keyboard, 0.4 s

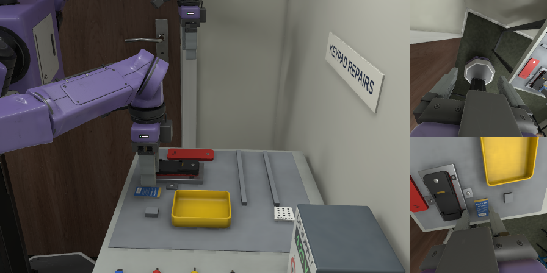R -105 436 708, 0 100 0, -2 0 -100, 44. L -41 285 1123, 0 100 0, 14 0 -99, 94. Camera 481, 1 44 90, 100 -2 0

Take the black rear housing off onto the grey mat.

R> d33 r2 w50 z16
